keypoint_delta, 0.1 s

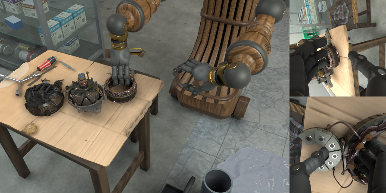R -105 719 897, 1 100 -1, -1 -1 -100, 36, tips 0 -24 144, 23 38 146, 0 29 147, -23 34 146. L 125 633 779, -55 54 64, 35 84 -42, 39, tips 0 29 145, 23 -28 146, 0 -28 147, -23 -28 146. Camera 1242, -1 68 74, 100 2 0

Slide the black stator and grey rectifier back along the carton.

R484500512493500487503501517t500519494i500489499m500486497r500488498 L500500500502503498498496502t500500501i500500500m500500500r500500500
